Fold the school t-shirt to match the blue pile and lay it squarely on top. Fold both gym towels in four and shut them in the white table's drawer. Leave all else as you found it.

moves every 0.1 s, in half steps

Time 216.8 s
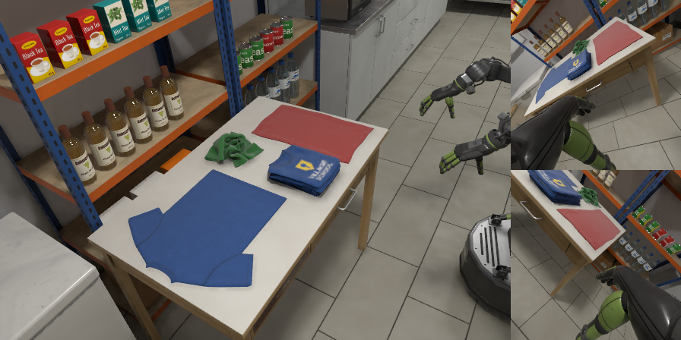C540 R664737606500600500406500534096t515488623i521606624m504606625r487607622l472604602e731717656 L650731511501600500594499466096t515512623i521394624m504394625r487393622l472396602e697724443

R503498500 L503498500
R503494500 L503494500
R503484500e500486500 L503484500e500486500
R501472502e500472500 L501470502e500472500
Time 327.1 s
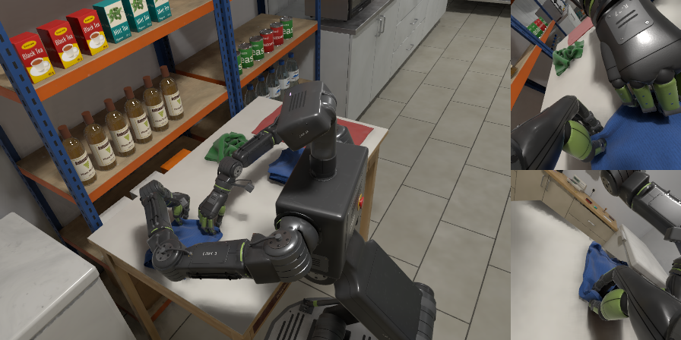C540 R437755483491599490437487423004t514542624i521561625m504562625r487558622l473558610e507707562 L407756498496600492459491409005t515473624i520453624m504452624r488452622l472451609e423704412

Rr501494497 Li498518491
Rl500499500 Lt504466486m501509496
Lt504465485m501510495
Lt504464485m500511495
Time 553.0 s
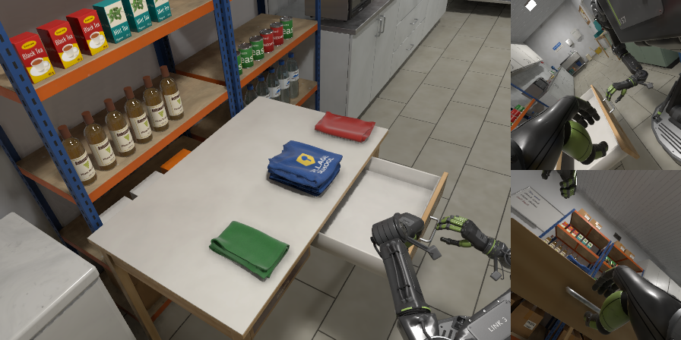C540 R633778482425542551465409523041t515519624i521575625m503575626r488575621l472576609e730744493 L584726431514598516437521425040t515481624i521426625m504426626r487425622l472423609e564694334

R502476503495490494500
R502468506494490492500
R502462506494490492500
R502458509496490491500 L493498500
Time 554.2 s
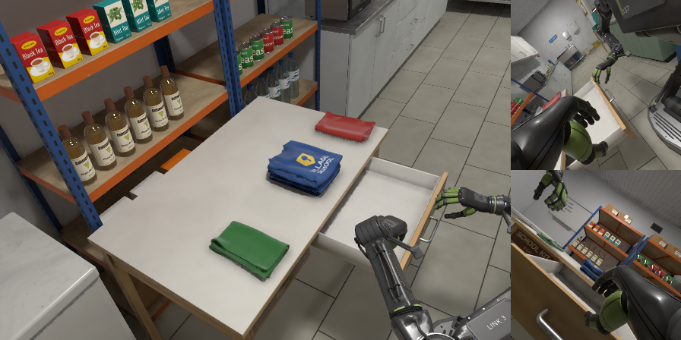C540 R632756489430568523434427517041t515519624i521574625m503575626r488575621l472576609e738716518 L571726429510599511438515423040t515481624i521426625m504426626r487425622l472423609e564693335

R482464536496478478500 L457500492495498504500
R479464538496480478500 L454500492495498506500
R477464540496480475500 L453500491495498506500
R475466544496480475500 L453500491494498505500
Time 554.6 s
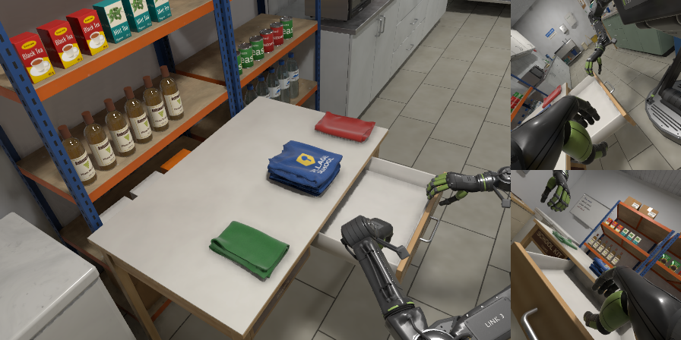C540 R627749497441580511420440507041t515519624i521574625m503575626r488575621l472576609e736698526 L560727427506600507439509422040t515481624i521426625m504426626r487425622l472423609e563693337

R475468544496480478500 L453498491494498505500
R479474538496484481500 L460500493495498504500
R484480532496486485500 L467500492495498504500
R486482528498488487500 L471498494495500504500
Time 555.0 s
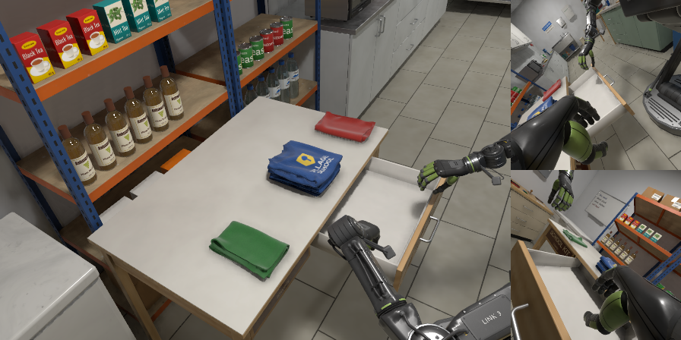C540 R623745505452587502413452498041t515519624i521574625m503575626r488575621l472576609e736689528 L552727425504600503439505421040t515481624i521426625m504426626r487425622l472423609e561693339

R486484525498490487500 L474498495497500502500
R488486521498490487500 L475500494497498502500
R488486521497490490500 L475500494498498504500
R488486521497490490500 L476498495498500504500
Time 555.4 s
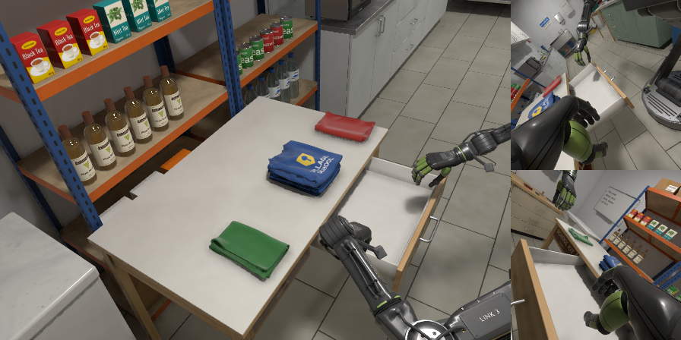C540 R621742510459591497409459492041t515519624i521574625m503575626r488575621l472576609e734688529 L546727424502600501440502420040t515481624i521426625m504426626r487425622l472423609e561692341

R488486524500488490500 L474498495495500504500
R486484528503484488500 L468498494495498504500e494488512
R484482529505480486500 L464498492495498504500
R481480532508476487500e464510515 L457500490495498504500
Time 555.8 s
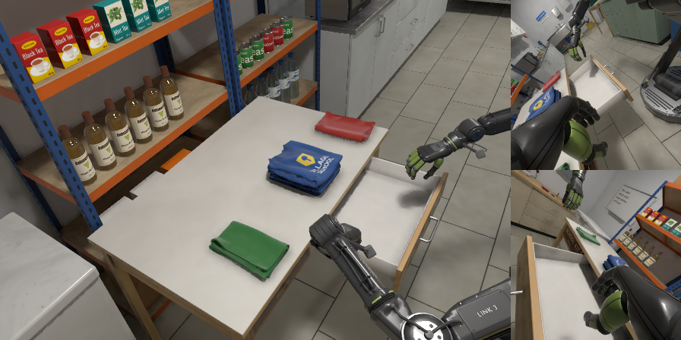C540 R617739516469595495407468480041t515519624i521574625m503575626r488575621l472576609e730689531 L538727423499600498440498420040t515481624i521426625m504426626r487425622l472423609e559691344

R479480538509474486500e458512517 L453500491494498505500
R478478544511472484500e446514518 L453500491494498505500
R478480544510472483500e443516518 L453500491495498506500
R477480545510472483500e433514518 L456500491495498506500
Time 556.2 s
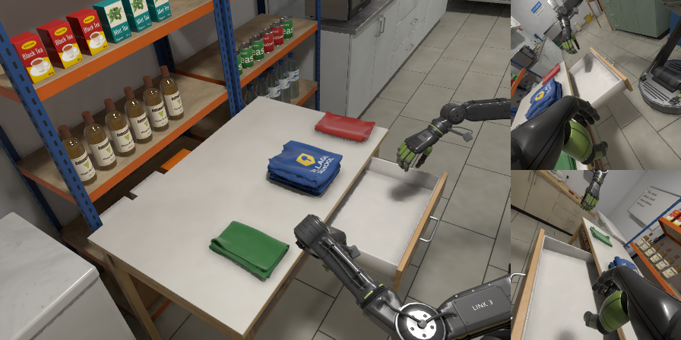C540 R613735526481598497411482459041t515519624i521574625m503575626r488575621l472576609e719692535 L527728421496600493442492419040t515481624i521426625m504426626r487425622l472423609e558689349

R476480548511472484500 L457498490494498505500
R477480550511472484500 L461498492495498504500
R477482550510472483500 L461500492495498504500
R476484551510472483500 L464500492495500504500
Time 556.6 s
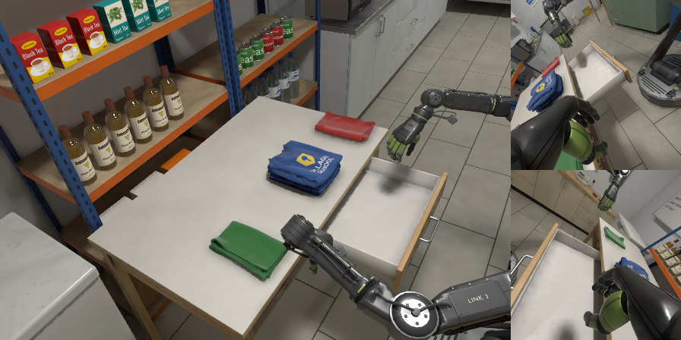C540 R608732537493600501420496440041t515519624i521574625m503575626r488575621l472576609e703694538 L518728420494599490443488419040t515481624i521426625m504426626r487425622l472423609e556688354

R476486551512472483500 L467498492496500505500
R476486551512474483500 L472500493496498505500
R475486554511474484500 L475500494495498504500
R475488556511472484500 L478498494
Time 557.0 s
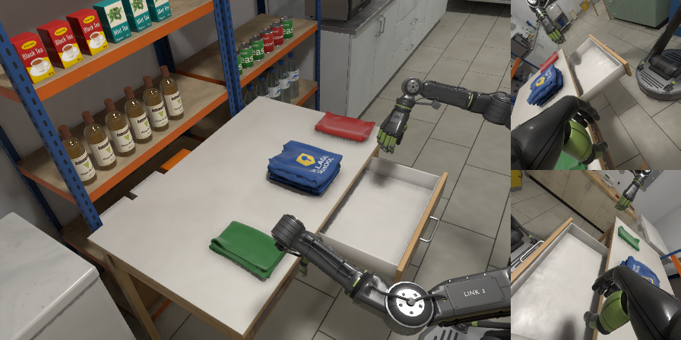C540 R602729549504600509435509425041t515519624i521574625m503575626r488575621l472576609e684691538 L512728418491599486444484419040t515481624i521426625m504426626r487425622l472423609e555687359

R475490554511472484500e394462479 L482496496497500502500
R484492535509482488500e424466482 L490498497
hold
R504498502
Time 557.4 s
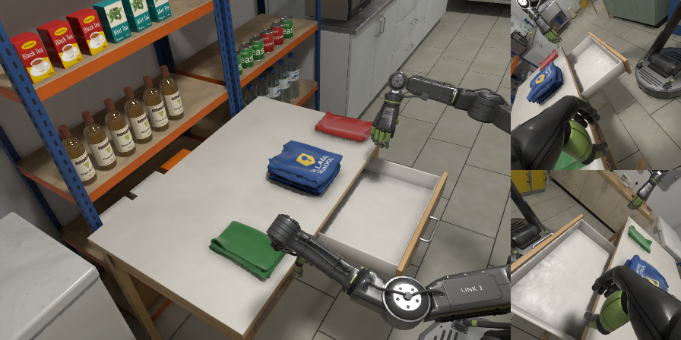C540 R599728556510599514444517419041t515519624i521574625m503575626r488575621l472576609e670686535 L509729418491598485444483419040t515481624i521426625m504426626r487425622l472423609e555686362

hold
hold
hold
hold
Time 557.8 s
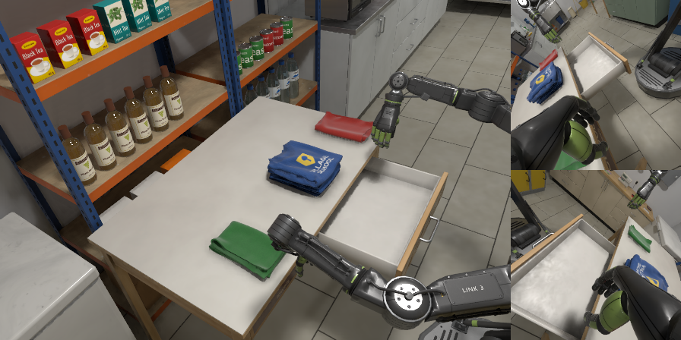C540 R600728556510599514444517419041t515519624i521574625m503575626r488575621l472576609e670686535 L509728418490598485444482419040t515481624i521426625m504426626r487425622l472423609e555686362

R500500497 L499500498
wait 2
L503496500
hold
B502499500
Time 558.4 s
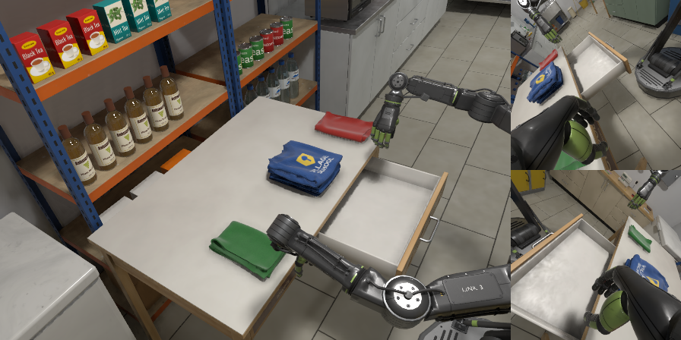C540 R599728556510598514444517419041t515519624i521574625m503575626r488575621l472576609e670686535 L509729418490598485444482419040t515481624i521426625m504426626r487425622l472423609e555686362

B507497500
R502498499 B516494500
B526491500
B535487500
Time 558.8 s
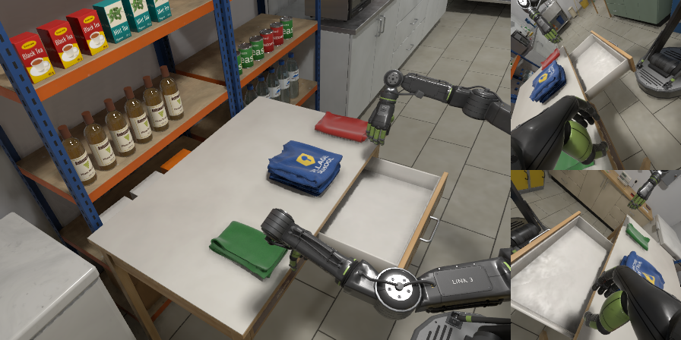C540 R595728562509598515444517419041t515519624i521574625m503575626r488575621l472576609e666686540 L504728425490598486444483419040t515481624i521426625m504426626r487425622l472423609e551686368

B542484499
B547482499
B551481499
B553481499
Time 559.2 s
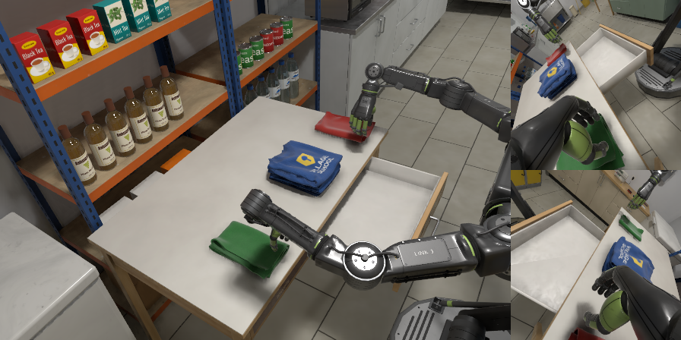C540 R582728581510598514444517419041t515519624i521574625m503575626r488575621l472576609e654686558 L491729444490598485444482419040t515481624i521426625m504426626r487425622l472423609e539686386

B553481499
B551481500
B548482500
B543484499
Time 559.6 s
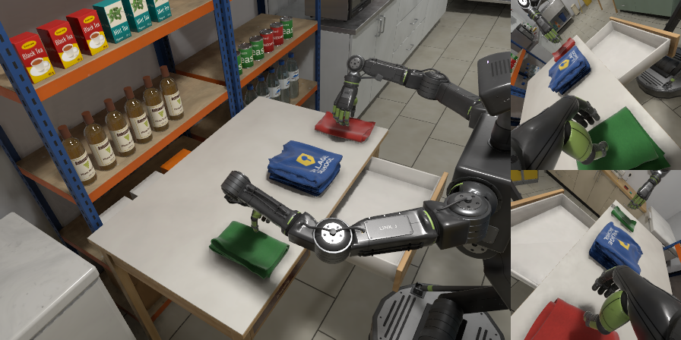C540 R569729600510599514444517419041t515519624i521574625m503575626r488575621l472576609e641686577 L478729463490598485444482419040t515481624i521426625m504426626r487425622l472423609e525686404

B536487499
B527490500
B519493500
B509496500
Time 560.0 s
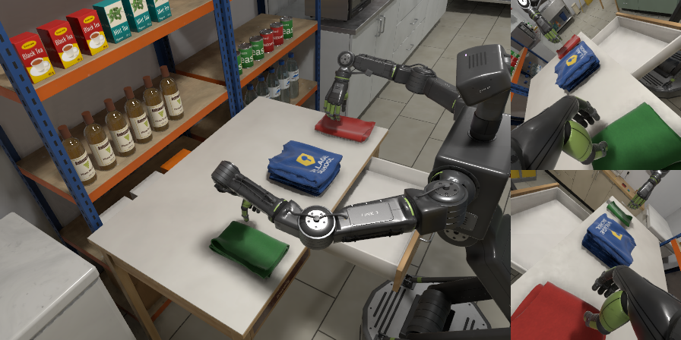C540 R563728610510599514443517419041t515519624i521574625m503575626r488575621l472576609e634686588 L471728473490598485444482419040t515481624i521426625m504426626r487425622l472423609e518686415

hold
hold
hold
hold
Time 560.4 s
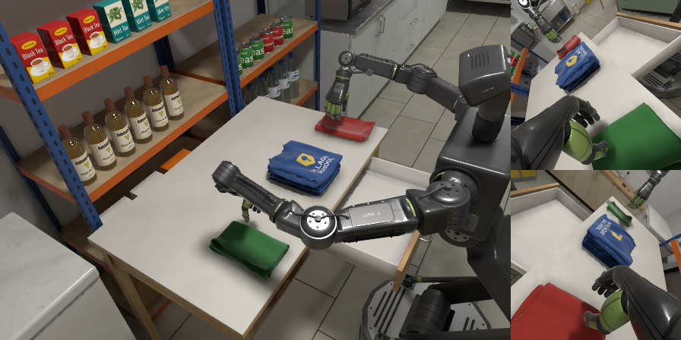C540 R563728609510599514443517419041t515519624i521574625m503575626r488575621l472576609e634686589 L472728472490598486444483419040t515481624i521426625m504426626r487425622l472423609e517686416

hold
hold
hold
R503496498
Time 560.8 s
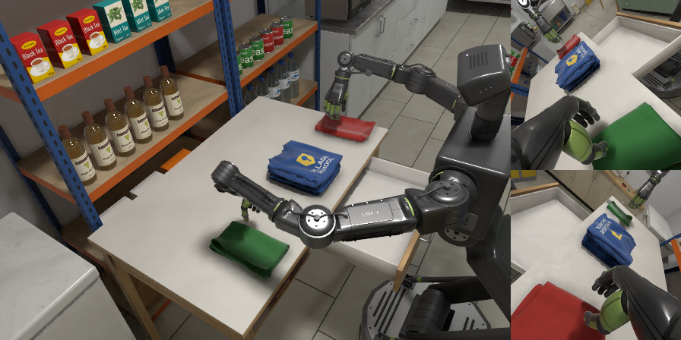C540 R563728610510599514443517419041t515519624i521574625m503575626r488575621l472576609e633686589 L472729473490598485444482419040t515481624i521426625m504426626r487425622l472423609e517686416

hold
Rt500498500i500502500m501502499r500503500l500503500
R502504499t500497500i500503500 L503504500
R503510500m500502500l500503500 L503510500
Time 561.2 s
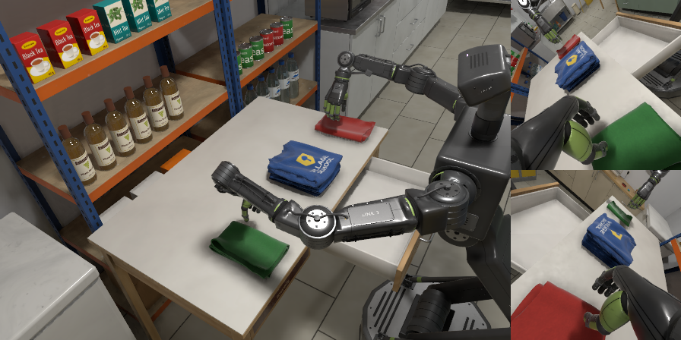C540 R563729610510599514443517419044t515517624i521577625m504576625r487577621l472579609e633686588 L472729473490598485444482419040t515481624i521426625m504426626r487425622l472423609e517686416

R503516500 L504516499
R503520500 L506522498
R503526500500498500500 L506528498
R504530502 L504530499
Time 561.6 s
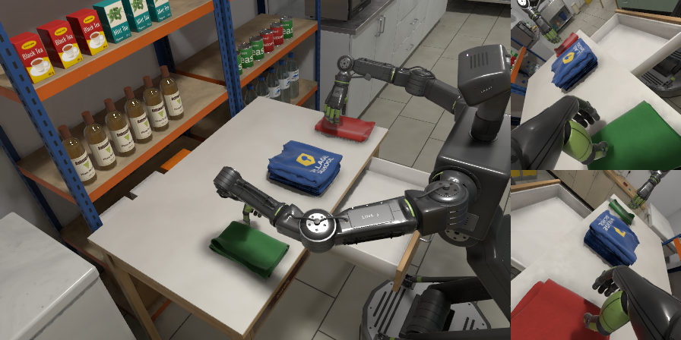C540 R563734610510599514444517419046t515516624i521577625m504577625r487578621l472580609e633688588 L472735472490598485444482419040t515481624i521426625m504426626r487425622l472423609e518688415

R504532502498498501500 L504532499
R504534502 L506534501
R502534503 L506536501
R504534502500498500500 L507536500
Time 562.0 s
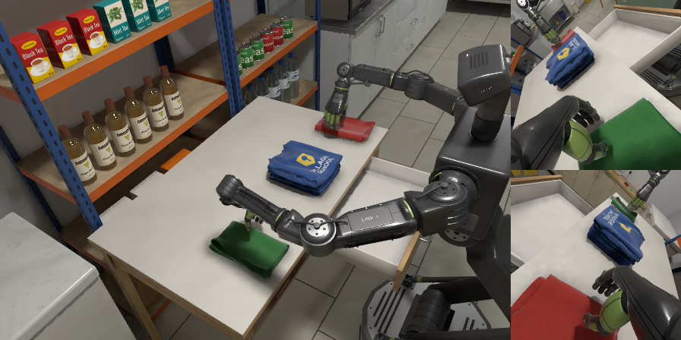C540 R563742611509599513445516418046t515516624i521577625m504577625r487578621l472580609e633692588 L473743473490598485444483419040t515481624i521426625m504426626r487425622l472423609e518692415

R504532502 L507534500
R504530502 L504532499
R504530502500498500500 L504530499
R503526500 L504528499
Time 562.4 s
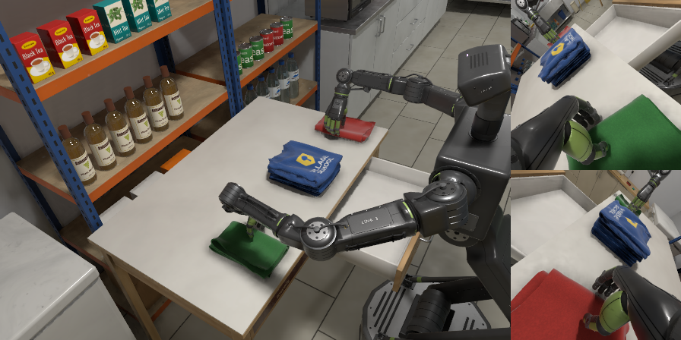C540 R563749612509599513446516418046t515516624i521577625m504577625r487578621l472580609e631695587 L474750473490598485444483419040t515481624i521426625m504426626r487425622l472423609e519696415

R502522499 L506522501
R503516500 L504516499
R503508500 L504510499
hold
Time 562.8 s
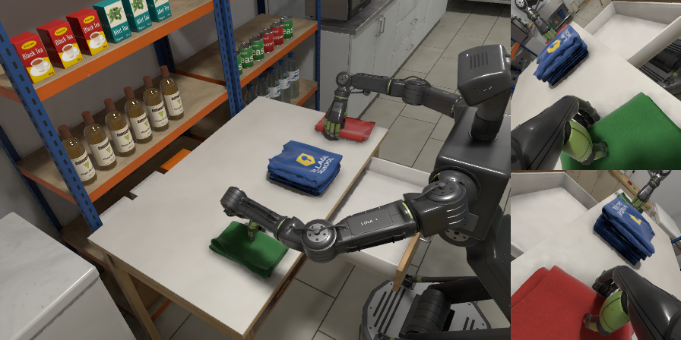C540 R563752612509599513446516417046t515516624i521577625m504577625r487578621l472580609e630696586 L474754473490598485444483419040t515481624i521426625m504426626r487425622l472423609e519698415

R502498499
L502496499
hold
R502500499 L502500499
R503504498 L503504500
R503506498 L503506500
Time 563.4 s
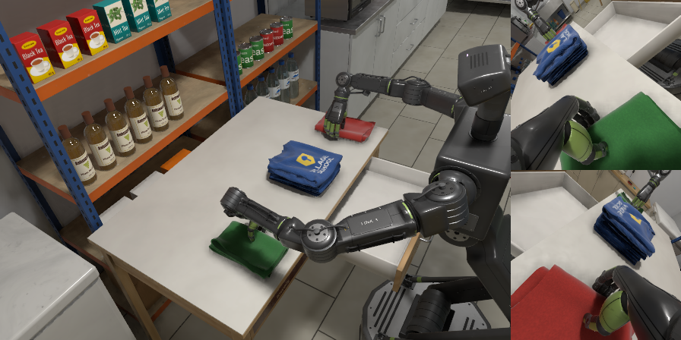C540 R563753612509599513446516417046t515516624i521577625m504577625r487578621l472580609e630697586 L474754473490598486444483419040t515481624i521426625m504426626r487425622l472423609e519698415

R502506499 L502504499
R502506499 L502504499
R503506498 L502506499
R503508498
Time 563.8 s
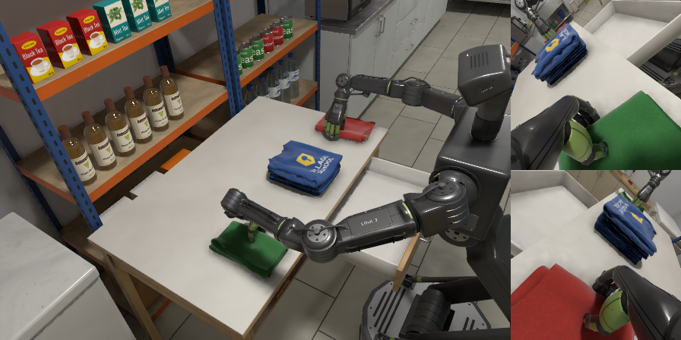C540 R563754612509599513446516418046t515516624i521577625m504577625r487578621l472580609e630697586 L474756473490598486444483419040t515481624i521426625m504426626r487425622l472423609e519699415

R503508498 L502502499500498500500t500499501
Rt501500501 L502504499
R503506500
L502504499
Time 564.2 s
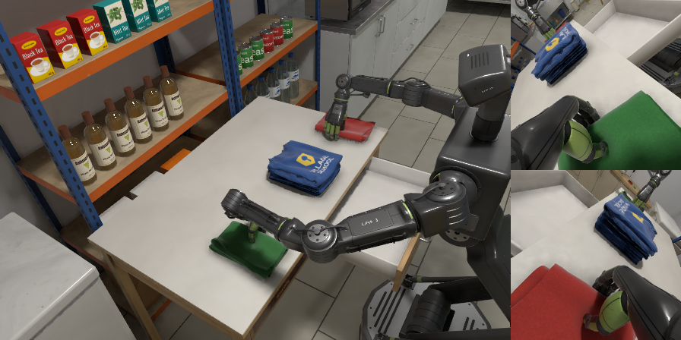C540 R563755612509599513446516418046t515516625i521577625m504577625r487578621l472580609e630698585 L474756473490598485444482419040t515481625i521426625m504426626r487425622l472423609e519699416

hold
L502506499
R504508499498500501500m501501500
Lt501499499
hold
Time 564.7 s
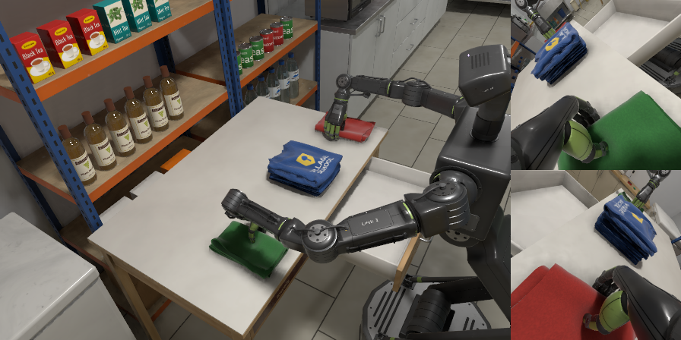C540 R563755612508599513446516417046t515516625i521577625m504577625r487578621l472580609e630698585 L474756473490598485444482419040t515481624i521426625m504426626r487425622l472423609e519699416

Rt501501500i501501501
hold
Rt501503500i500499501m500498500r500498500l500497500 Lt501498500i500502500m500503499r500502500l500503500
R506508501502500499500t500506500i500494500m499495500r500495500l500494500 L500504497498500501500t500496500i500504500m500506499r500505500l500505500
R507508502505500496500 L499506496495500504500m500505500l500505500
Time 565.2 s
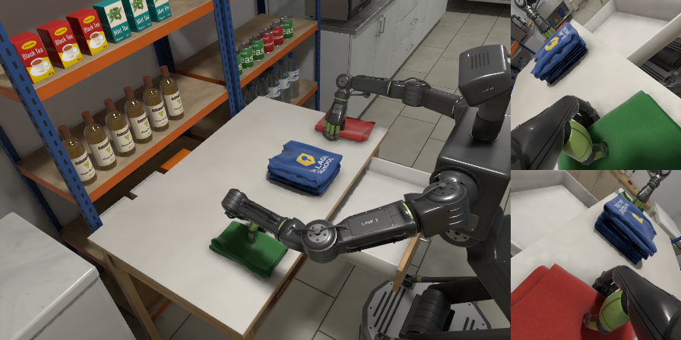C540 R563755612509599514446516418043t515517625i521575626m504575625r487575621l472576609e630698585 L474756473490598485444481419037t515481624i521428625m504429625r487428622l472427609e519699416

R506508505508500494500i500493499m500495500r500495500l500494500 L498506494494500505500t500496500i500504500m500504500r500505500l500505500
R506506505508500494500t500506500i500493500m500495500r500496500l500495500 L497504492492500506500t500496500i500504500m500504500r500505500l500505500
R506506505506500495500t501506500m500495500r500496500l500495500 L497506492492500506500t500496500i500504500m500505500r500505500l500505500
R506506505506500495500i500495500m500495500r500496500l500495500 L497506492492500506500t500501500i500504500m500505500r500505500l500505500
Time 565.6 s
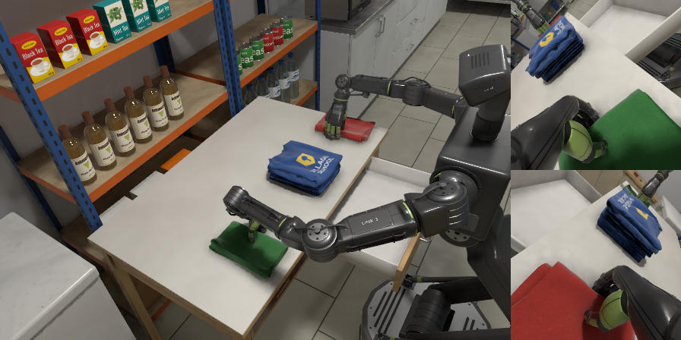C540 R564755613512597519446523419030t515522625i521567626m504569625r488570621l472570609e630697586 L473756472486597480445475420030t515478624i521433625m504434625r487434622l472433609e519698416

R506508505508500494500t500506500i500494500m500495500r500496500l500495500 L497506490491500504500i500504500m500505500r500505500l500505500
R506508505508500494500t500506500i500494500m500495500r500496500l500495500 L497506490491500504500i500503500m500505500r500505500l500505500
R506508505508500494500t500507500i500494500m500495500r500496500l500495500 L498506491492500506500i500503500m500505500r500505500l500505500
R508508507508500494500t500508499i500493500m500494500r500496500l500495500 L497506492492500506500i500502501m500505500r500505500l500505500
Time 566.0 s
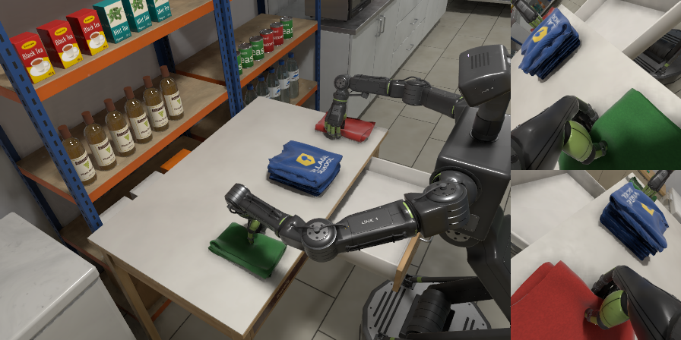C540 R564755614516596524448529420023t515525626i521562626m504564626r488565621l472563609e630697586 L473756471482595475446469422026t515480624i521438624m504439626r487440622l472439609e519698416

R509508508508500494500t500503499i500493500m500494500r500496500l500495500 L497506492492500506500i500502501m500506500r500505500l500505500
R509508508508500494500i500493500m500494500r500496500l500495500 L497506492491498504500i500502501m500506500r500506500l501505500
R508506507509500496500i500492499m500494499r500496500l500495500 L497508490491498504500i500503500m500506499r500506500l501505500
R506506505509500496500i500493499m500494499r500496500l500495500 L497506490492500506500i500503500m500506499r500506500l500505500
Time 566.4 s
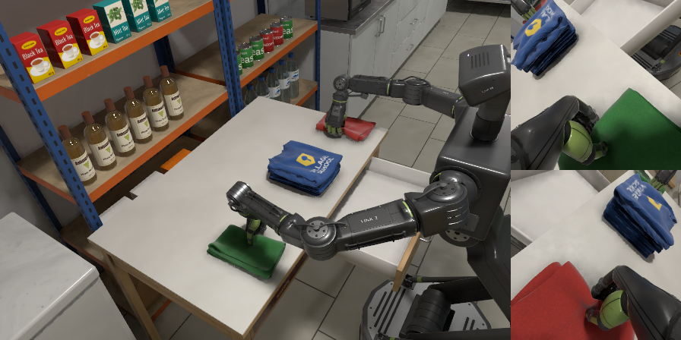C540 R565755615519593530449536422016t514525625i521554626m504557626r488560621l472557609e630696586 L472757470479593469447463424022t515481624i521444624m504445626r487446622l473445609e519697417

R508506507506500495500i500493499m500494500r500495500l500495500 L498506491494500505500i500502501m500506499r500506500l500505500
R508506504506500495500i500494499m500495500r500495500l500495500 L498504494495500504500i500502501m500505500r500506499l500505500
R508506504506500495500m500494500r500495500l500495500 Li500502501m500506500
Rm500494499r500495500l501495500 L501504494i500503501m500506500
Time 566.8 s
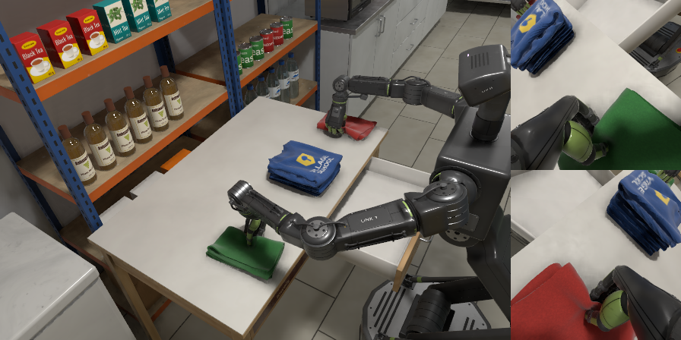C540 R566756616522591534450540423013t514522625i522549625m504551626r488554622l472551609e630696586 L472757470477592467448460425019t515483624i521448625m504450626r487452621l472451609e519697417

Rt502510499i499497499m500498499r500492500 Li500503500
R504504502t503525494i498490496m501496497 L501504494i501504500
Rt504537487i497483492m501493495 Lt501483498i500504498m501505497
Rt506542483i497480490m501491495 Lt502470494i499510496m501507496
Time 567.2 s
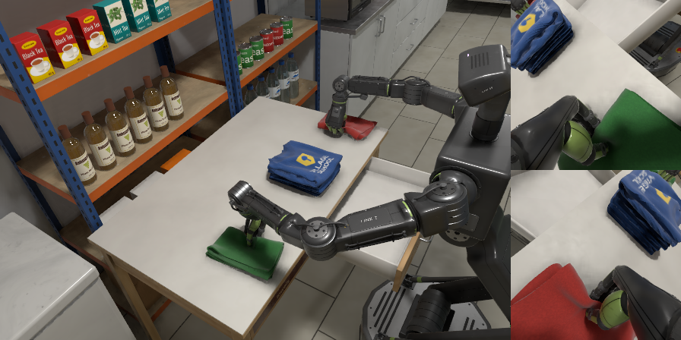C540 R566756617522591534450541424007t514527625i521548625m504549624r487548622l473549609e630696586 L472757469477591467448460425015t515482625i521452625m504452626r487453621l472451609e519697416

Lt504458487i498516493m501510494
Rt505540483m501491496 L502502499t504458485i498517492m501510494
hold
Rt505540483m500490495 Lt505459484i498516491
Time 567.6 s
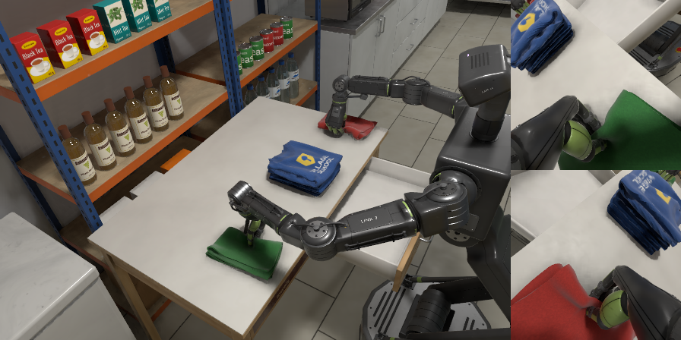C540 R566756617522591534450541424005t514528625i522548625m507548625r487548622l473549609e630696586 L471757469477591467448459425006t514476625i521456624m505454625r487453621l472451609e519697416

Lt505459484
Rm498490495
R503502498 L502500499
R504496499 L502492499
R504486499 L500484497
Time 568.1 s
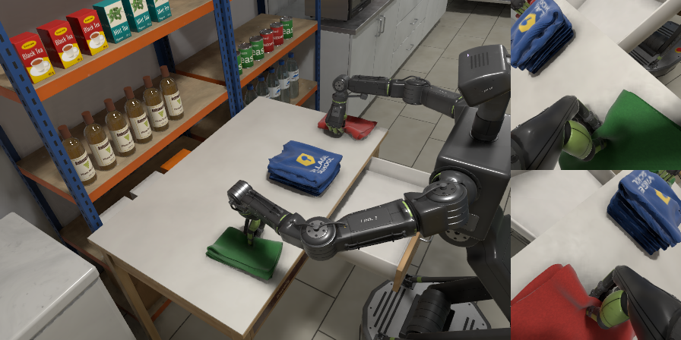C540 R566755617522591534450541424004t514529625i522548625m506548625r487548622l473549609e630696586 L471756469477591466448459425006t515475625i521454624m505454625r487453621l472451609e519697416

R504474499t505540483 L502474496
R506466501 L501466494
R504462502 L501462494
R503462500m499489495 L499460496
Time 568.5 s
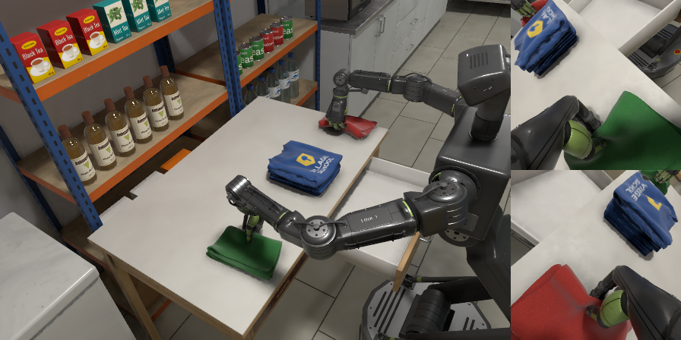C540 R567749617522591534450541423004t514529625i522548625m506549625r487548622l473549609e631693587 L471750468477591467448460425005t515474625i521454624m505454625r487453621l472451609e518694415

R502464499 L499462496
R502466499t505540482m500488494 L499468496
R502472499 L500472497
R502480499 L502480496
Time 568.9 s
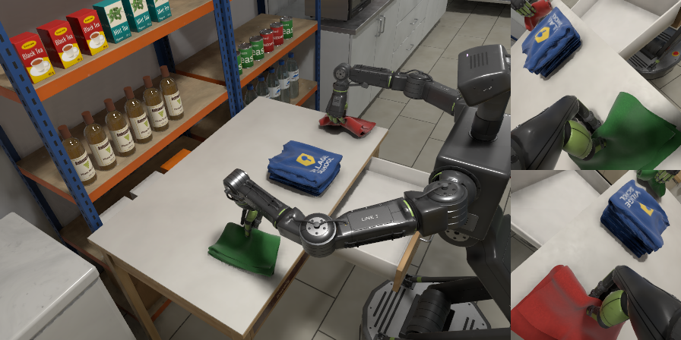C540 R567743617522591534450541423004t514529625i522548625m504548626r487548622l473549609e631691587 L470744468477591467448460425005t515474625i521454624m505454625r487453621l472451609e518692415

R504488499 L502488496
Ri496480490
R502498499
hold
L503498500
hold
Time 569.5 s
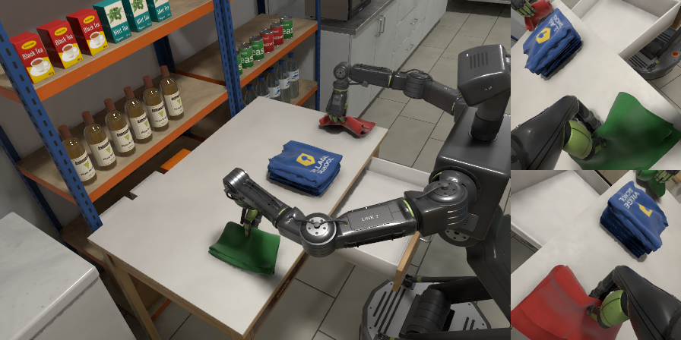C540 R567742617522591534450541423004t514529625i522548625m504548626r487548622l473549609e631690587 L470743467477591467448460425005t515474625i521454624m505454625r487453621l472451609e518691414

hold
R503496498
L504496499
hold
hold
L502498499
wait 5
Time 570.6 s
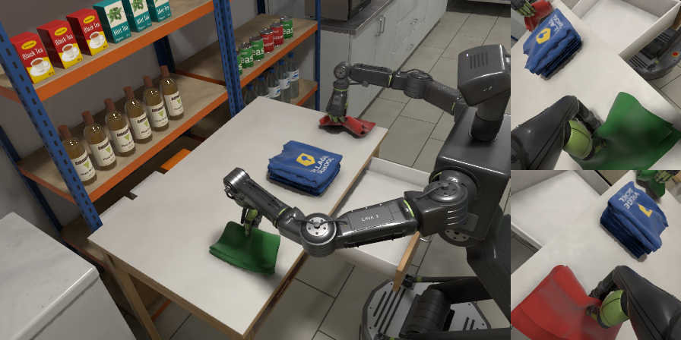C540 R567742617522591534450541423004t514529625i522548625m504548626r487548622l473549609e631690587 L470743467477591467448460425005t515474625i521454624m505454625r487453621l472451609e518691414

hold
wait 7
R503482498 L503482498
R503468498 L503464498
R503456498 L504450499
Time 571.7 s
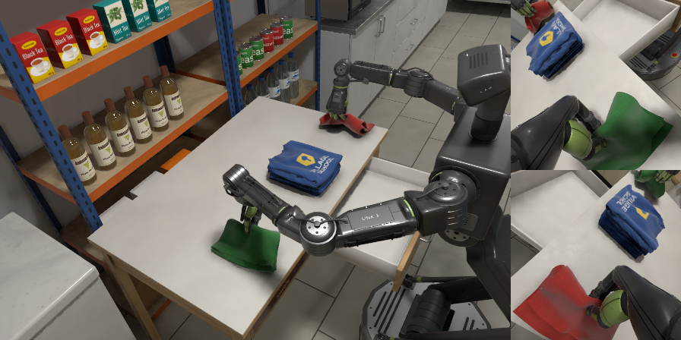C540 R567738617522591534450541423004t514529625i522548625m504548626r487548622l473549609e632689588 L471738467477591467448460425005t515474625i521454624m505454625r487453621l472451609e518690414

R505452496 L506446498
R506446495 L509444496
R508448494 L514446495
R508452491 L516454495e498478497
